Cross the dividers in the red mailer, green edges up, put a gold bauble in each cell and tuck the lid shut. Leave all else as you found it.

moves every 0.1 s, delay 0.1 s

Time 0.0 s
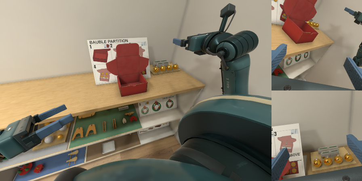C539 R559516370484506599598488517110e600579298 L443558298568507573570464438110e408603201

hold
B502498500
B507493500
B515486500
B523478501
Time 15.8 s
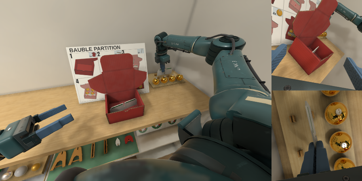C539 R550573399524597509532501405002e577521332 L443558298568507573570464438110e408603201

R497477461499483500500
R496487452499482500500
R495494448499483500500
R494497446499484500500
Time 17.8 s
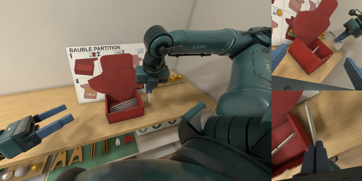C539 R512562327500597526600499505002e588514323 L443558298568507573570464438110e408604201

R463501491500480501500
R463500491500481501500
R464501491499482500500
R467500492499483500500
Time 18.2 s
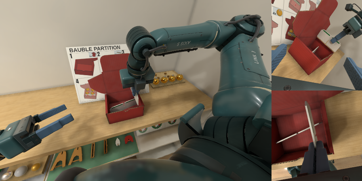C539 R497562323492597525595500532002e576508328 L443558298568507573570464438110e408603201

R472500493500485501500e477493505
R483500495500491501500e487494502
hold
hold
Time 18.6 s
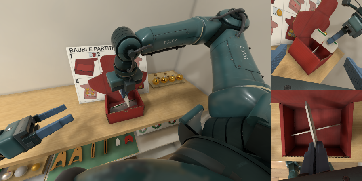C539 R487563321488597522588500548002e566505331 L443558298568507573570465438110e408604201

hold
hold
R499508505
R498516508500499500500
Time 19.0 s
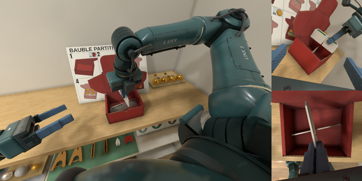C539 R487563321488597522588500548002e566505331 L443558298568507573570464438110e408604201

R499521507
R500520502
R500513500
hold
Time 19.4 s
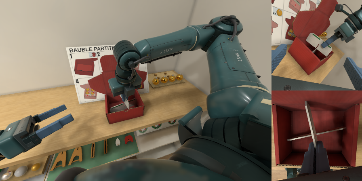C539 R487571323488597522588500548002e565509333 L443558298568507573570464438110e408604201

hold
hold
R500503499
R500507499
R500512499
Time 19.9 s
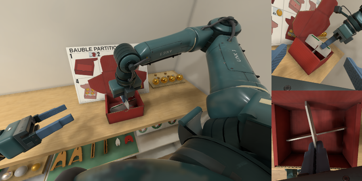C539 R487572323488597522588500548002e565509333 L443558298568507573570465438110e408604201

R500513500
R500514500
R500515500
R500515500
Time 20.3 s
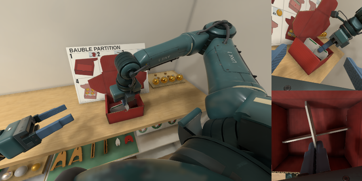C539 R487578323488597522588500548002e564511334 L443558298568507573570464438110e408604201

R500514500e498503502
R500514500e498503502
R500513500e498503502
R500508500
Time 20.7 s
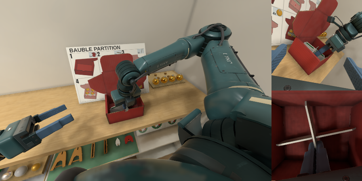C539 R487584323488597522588500548002e563513335 L443558298568507573570464438110e408603201

hold
hold
R500501500500500500516
hold
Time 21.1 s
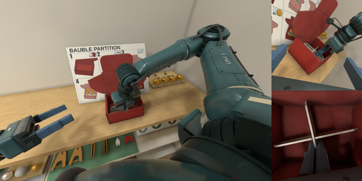C539 R487585323487597523588500548002e562514335 L443558298568507573570465438110e408604201

hold
hold
R500498500
R500488500
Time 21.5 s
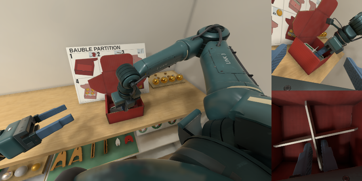C539 R487585323488597523588500548018e562514335 L443558298568507573570464438110e408604201

R501476500
R503466498
R508463497
R522473504500501500500
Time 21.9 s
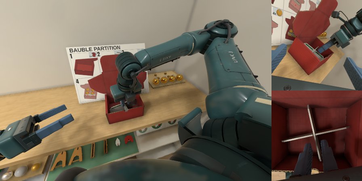C539 R488575322487597523588500548018e564511334 L443558298568507573570464438110e408604201

R538487513
R547496519501502500500e556521481
R549499521501502500500e556527476
R548500521501502500500e552532473
